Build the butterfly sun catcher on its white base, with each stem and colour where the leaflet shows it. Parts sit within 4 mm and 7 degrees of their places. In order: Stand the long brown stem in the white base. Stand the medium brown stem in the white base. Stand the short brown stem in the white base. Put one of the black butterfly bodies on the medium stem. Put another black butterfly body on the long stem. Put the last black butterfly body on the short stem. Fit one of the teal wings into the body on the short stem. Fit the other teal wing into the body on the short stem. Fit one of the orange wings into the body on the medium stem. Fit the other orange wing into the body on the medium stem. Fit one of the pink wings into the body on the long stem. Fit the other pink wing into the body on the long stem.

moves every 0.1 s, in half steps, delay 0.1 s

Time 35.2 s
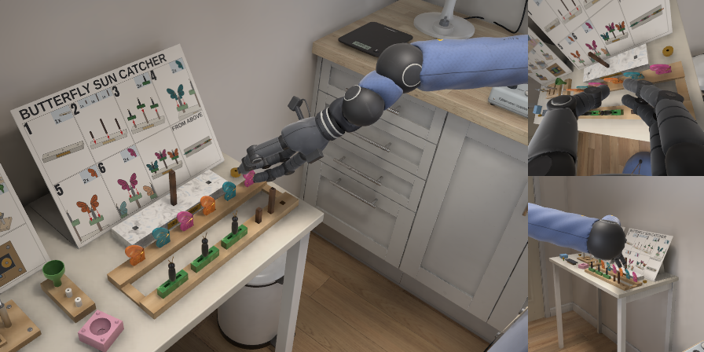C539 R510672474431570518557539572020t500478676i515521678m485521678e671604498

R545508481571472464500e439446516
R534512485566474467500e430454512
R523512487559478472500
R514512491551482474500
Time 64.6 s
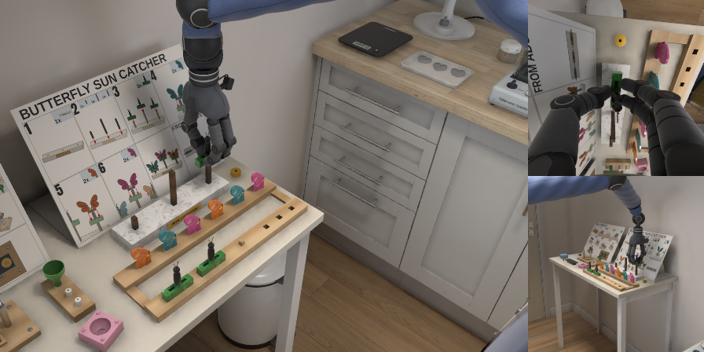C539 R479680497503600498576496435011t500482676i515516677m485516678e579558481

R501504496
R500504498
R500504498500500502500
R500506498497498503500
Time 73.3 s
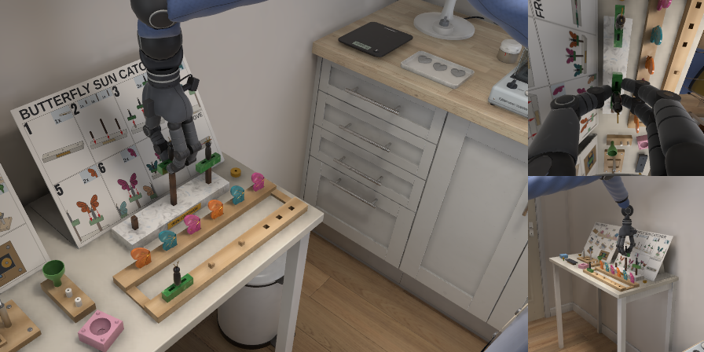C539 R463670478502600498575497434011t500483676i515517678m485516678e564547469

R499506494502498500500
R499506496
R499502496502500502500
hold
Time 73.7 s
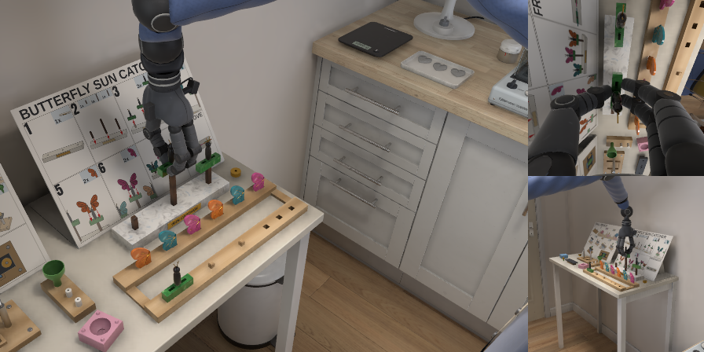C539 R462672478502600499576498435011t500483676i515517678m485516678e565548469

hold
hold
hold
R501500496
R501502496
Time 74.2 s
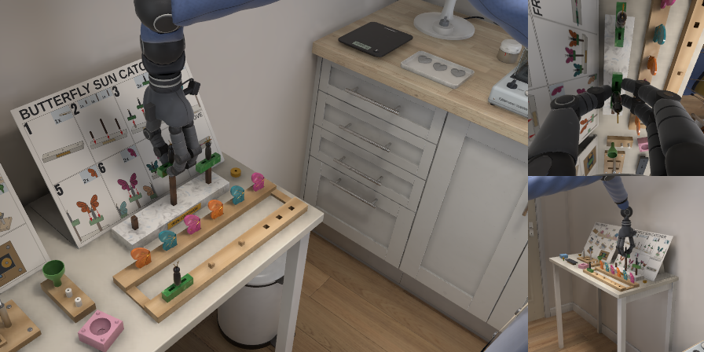C539 R463672478501600499576499435011t500483676i515517678m485516678e565548469

R500504498
R500504498
R500506498
R499506496498498500500
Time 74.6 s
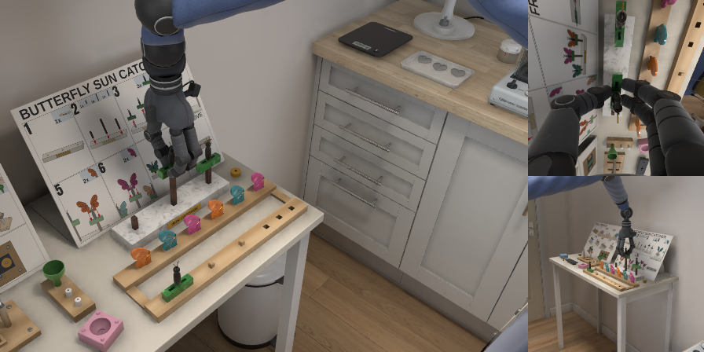C539 R463674478501600499576499435011t500483676i515517678m485516678e565549470

R499508496
R500508498
R500510498
hold
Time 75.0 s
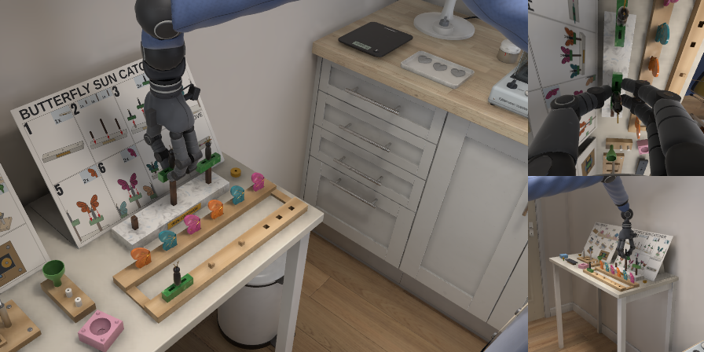C539 R463676478501600498576498435011t500483676i515517678m485516678e565550470

R499502496
hold
hold
R500498498
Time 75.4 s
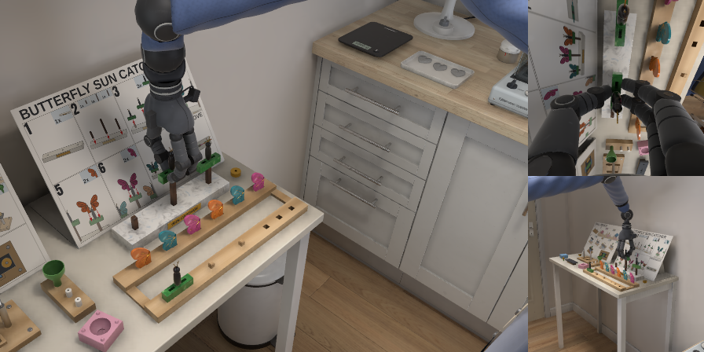C539 R463676478501600498576498435011t500483676i515517677m485516678e564551470

Rt500506498i500496499m500496499
R500496498t500499500i500499500m500499500
Rt500498500i500502500m500501500
Rt500497500i500503500m500503500
R499492496t500497500i500504500m500504500
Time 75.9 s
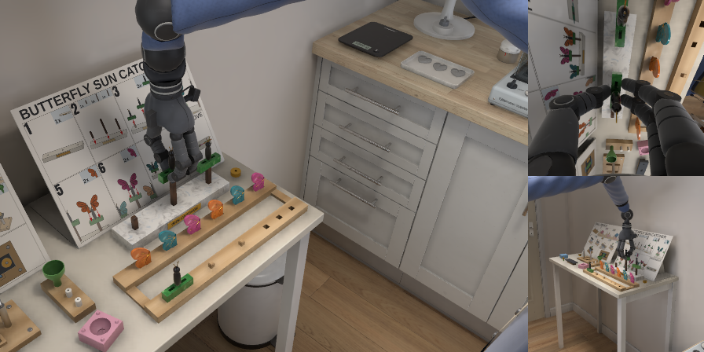C539 R463676478501600498576498435015t500480676i515518678m485517678e565550470

R499480496t500493500i500507500m500508500
R499458496e494478489
R501432496e497460485
R500412490500502498500
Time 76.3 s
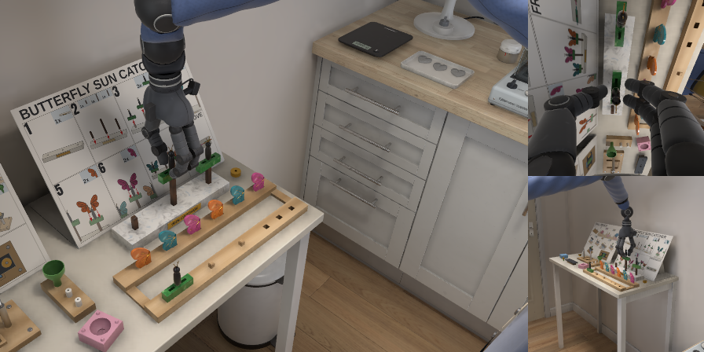C539 R463668478501600498576498436029t500473677i515525678m485525678e565544468

R502402482
R503406468
R506416452
R509442430498502498500
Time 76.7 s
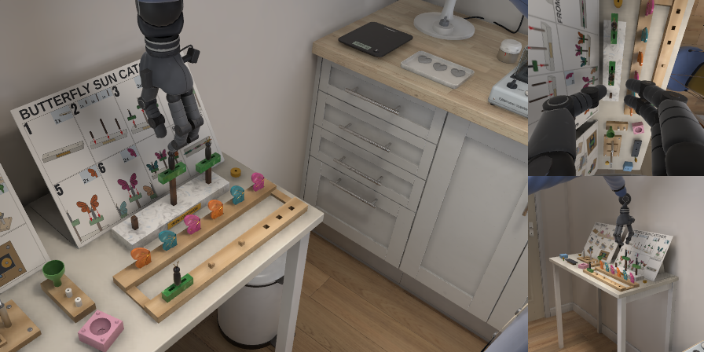C539 R463649472502600499576498435029t500473676i515525678m485525678e568533466

R512474413
R514506403498502498500
R514528403e494512501
R514542405498502500500e487520501
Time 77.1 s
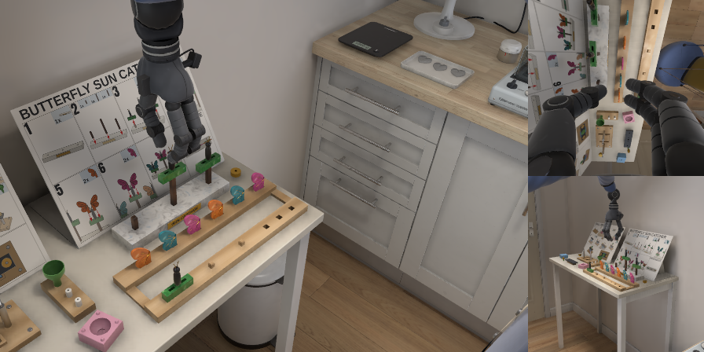C539 R466648453502600498575497434029t500473676i515525678m485525678e569531465

R514546407
R513550411
R514556413
R514560417
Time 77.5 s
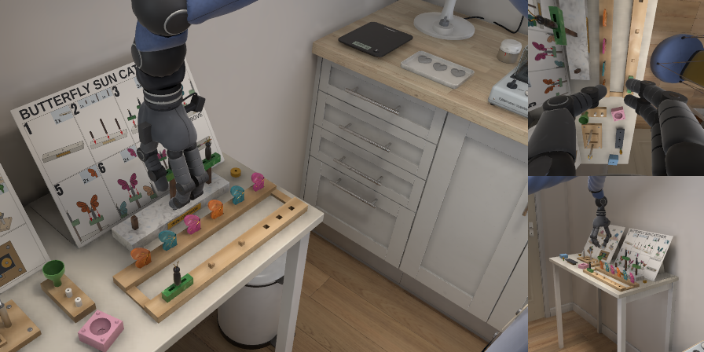C539 R469659434502600498574497433029t500473676i515525678m485525678e566537466

R512568425500502500500
R509570440
R508570455498502500500
R504558472e480540498
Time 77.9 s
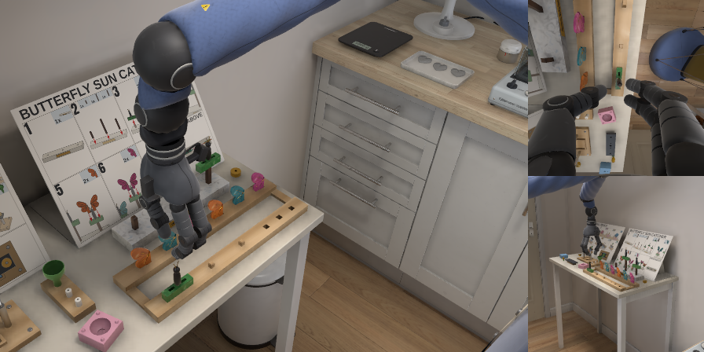C539 R471674421503600498573496432030t500473676i515525678m485525678e560547465

R503542486
R502522492500500500500
R501508496
hold
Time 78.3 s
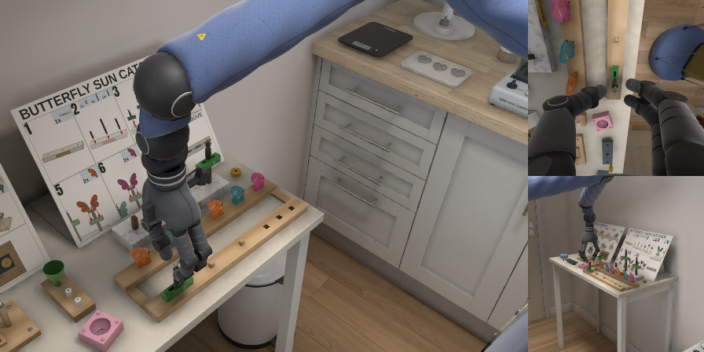C539 R471681419503600497573496432030t500473676i515525678m485525678e558551465

hold
hold
R500508498
R500522500
R502538500
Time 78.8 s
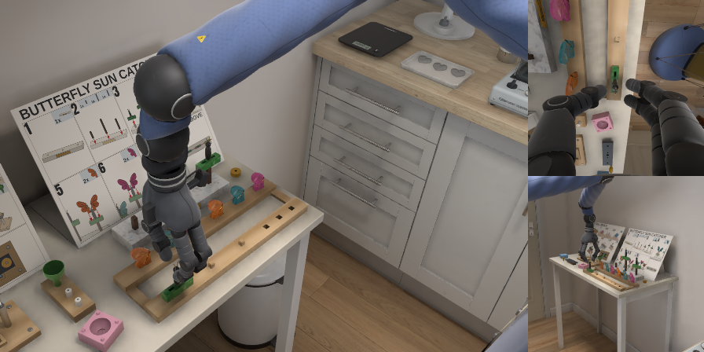C539 R471683420503600497573496432030t500473676i515525678m485525678e558552465

R502546500
R500548498
R500542498t500504500i500497500m500495500
R501534496t500505500i500496500
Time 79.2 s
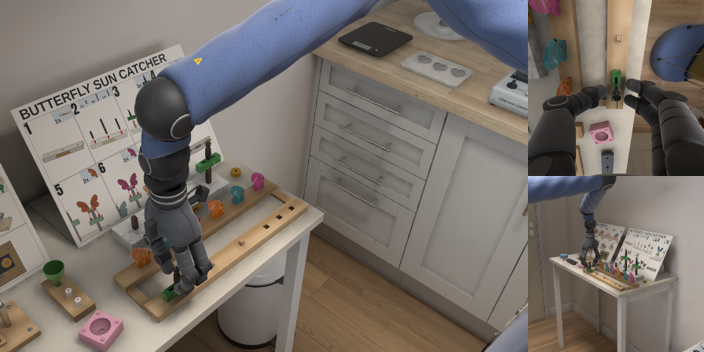C539 R472693420503600497573496432028t500474676i515525678m485525678e556559466

R501526496i500496500m500495500
R500512498t500505500i500496500m500495500
Rt500505500i500496500m500495500
R500498498t500505500i500496500m500495500
